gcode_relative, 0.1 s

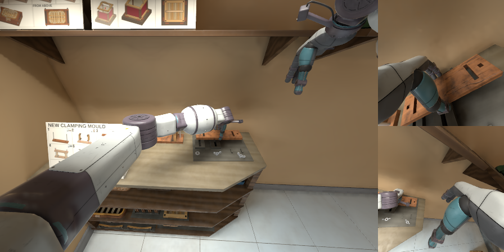R 738 -228 501, 0 0 -100, 98 -17 0, 119, tips 21 -14 152, 30 130 154, 6 130 155. L 946 -2 65, 3 1 -100, -97 -26 -4, 87, tips 22 -6 153, 30 -113 154, 6 -114 154. Camera 191 23 640, 79 21 -58, 26 -97 0

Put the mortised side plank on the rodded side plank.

T2 G91 G1 X-0.1 Y0.1 Z-1.1 A0.0 B0.0 C0.0 S71.5
T2 M100 (index) 0.0 -6.1 -0.3
T2 M100 (middle) 1.0 -7.5 0.0
